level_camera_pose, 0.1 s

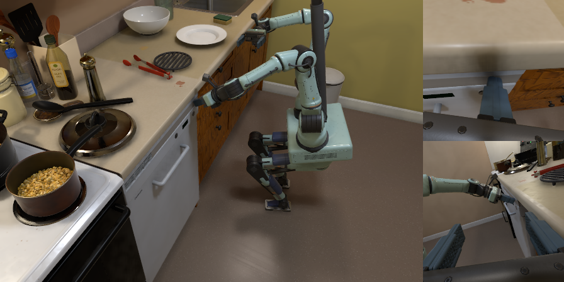R 182 680 1528, -45 7 -89, -88 12 45, 94. L -63 808 1204, -67 60 44, 58 6 81, 0. Camera 1640, 0 65 76, 100 0 0
R545670632455507411412512545094 L484702551433560544558506581000

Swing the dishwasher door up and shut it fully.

L482701552431558544557507582000
